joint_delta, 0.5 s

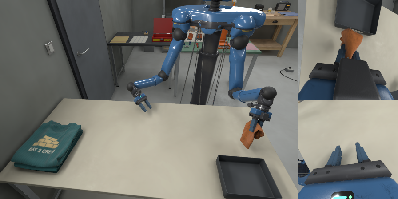R joints 29 20 78 59 -104 90, 553 -269 57, 26 81 -53, 95 -30 0, 45. L joints 33 19 113 18 -103 2, 548 435 168, 54 -1 -84, 36 -90 24, 21. Torso joints 597. Base. Camera 1383 223 907, -68 -39 -62, -48 88 -3

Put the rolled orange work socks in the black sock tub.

R500500499500500500500 L589460562521472480497 B521504450
